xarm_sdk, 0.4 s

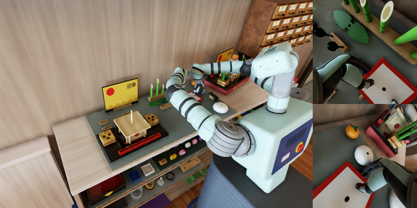R 614 -144 831, -7 30 -95, -2 -96 -29, 26, tips 13 20 104, 20 59 105, 5 58 105. L 615 -28 837, -5 -72 -69, 5 -69 72, 26, tips 13 -20 105, 20 -58 106, 5 -58 105. Base. Camera -137 696 1584, 65 -44 -62, -53 -85 5
right.set_servo_cartesian([614.1, -143.6, 831.1, -162.8, 3.9, 0.2])
right.set_gripper_position(272)
right.move_thumb(12.7, 20.1, 104.3)
right.move_index(20.2, 58.6, 105.2)
right.move_middle(5.4, 58.4, 105.0)
left.set_servo_cartesian([614.8, -28.0, 837.4, 134.0, 4.1, 0.2])
left.set_gripper_position(270)
left.move_thumb(12.6, -19.9, 104.6)
left.move_index(20.5, -58.3, 105.5)
left.move_middle(5.1, -57.9, 104.8)
base.move(0.0, 0.0, 0.0)

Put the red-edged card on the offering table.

right.set_servo_cartesian([614.1, -140.3, 833.0, -162.8, 3.9, 0.2])
right.set_gripper_position(275)
right.move_thumb(12.8, 20.4, 104.4)
right.move_index(20.3, 58.2, 105.3)
right.move_middle(5.4, 59.0, 105.1)
left.set_servo_cartesian([614.7, -32.3, 838.8, 133.9, 4.1, 0.2])
left.move_thumb(12.6, -19.7, 104.6)
left.move_index(20.5, -57.9, 105.5)
left.move_middle(5.2, -57.8, 105.1)
base.move(0.1, 0.0, 0.0)
